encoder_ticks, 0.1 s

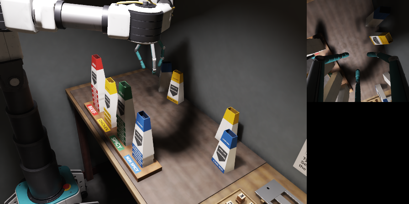R joints 86 40 -92 90 -98 83 -77, 563 -144 1048, 8 -2 -100, 60 -79 6, 68, tips 0 -40 199, 35 21 199, -35 20 200. Torso joints 514. Base. Camera -37 -1039 1616, 46 67 -58, 84 -55 3
3024,2506,997,3071,934,2990,1172,68,0,-40,199,35,21,199,-35,20,200,514,0,0,2048

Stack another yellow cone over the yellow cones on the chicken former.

3003,2451,999,2945,896,2930,1080,69,0,-40,199,35,20,199,-35,20,199,514,0,0,2048
